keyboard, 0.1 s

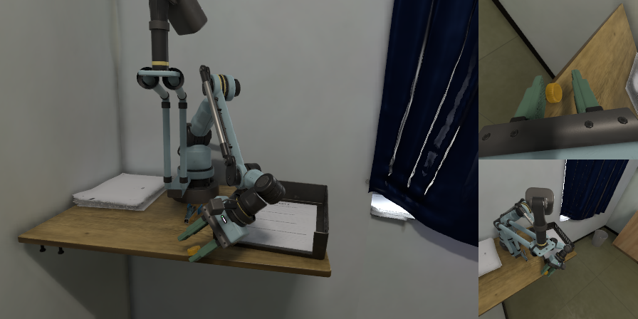R -94 334 610, -75 66 9, -55 -69 48, 40. Camera 360, 1 22 97, 100 -3 0

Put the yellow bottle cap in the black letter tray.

-
